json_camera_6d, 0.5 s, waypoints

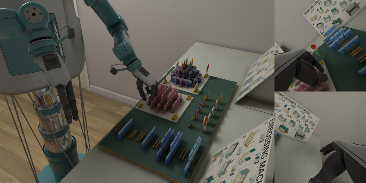R -183 33 634, 3 83 56, 48 49 -73, 96, tips 15 -12 123, 21 106 124, 4 106 125. L 43 30 1014, 6 84 54, -89 -20 41, 1, tips 15 -35 124, 16 -58 125, 7 -43 74. Base. Camera 710, -3 -82 -56
{"right": {"position": [-0.183, 0.033, 0.634], "rotation": [0.877, -0.290, 0.383, 0.480, 0.485, -0.731], "gripper": 0.096, "thumb": [0.015, -0.012, 0.123], "index": [0.021, 0.106, 0.124], "middle": [0.004, 0.106, 0.125]}, "left": {"position": [0.043, 0.030, 1.014], "rotation": [-0.451, 0.505, -0.736, -0.891, -0.203, 0.407], "gripper": 0.001, "thumb": [0.015, -0.035, 0.124], "index": [0.016, -0.058, 0.125], "middle": [0.007, -0.043, 0.074]}, "base": [0.000, 0.000, 0.000]}

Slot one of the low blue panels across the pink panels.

{"right": {"position": [-0.184, 0.034, 0.634], "rotation": [0.877, -0.290, 0.383, 0.480, 0.485, -0.731], "gripper": 0.096, "thumb": [0.015, -0.012, 0.123], "index": [0.021, 0.106, 0.124], "middle": [0.004, 0.106, 0.125]}, "left": {"position": [-0.029, 0.098, 0.968], "rotation": [-0.507, 0.462, -0.727, -0.862, -0.262, 0.434], "gripper": 0.002, "thumb": [0.015, -0.035, 0.124], "index": [0.016, -0.058, 0.125], "middle": [0.007, -0.044, 0.074]}, "base": [0.000, 0.000, 0.000]}
